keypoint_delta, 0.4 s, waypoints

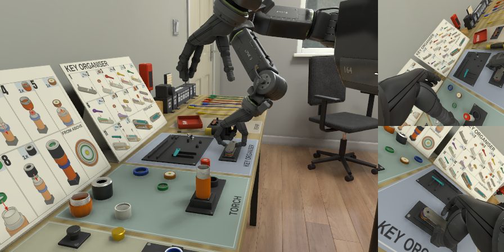R 115 289 800, -2 100 -5, -95 0 32, 14, tips 14 21 91, 14 58 92, 5 37 62, -8 34 54, -18 33 47. L 40 65 611, 0 100 0, 80 0 -59, 81, tips 13 10 103, 18 -89 104, 3 -90 105, -11 -90 102, -24 -88 86. Base. Camera 307, 0 27 96, 100 1 0

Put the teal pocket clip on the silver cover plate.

R498489500504500499495500502t500500500i500500500m500500501r500500501l500500501 L500500500 B500500500
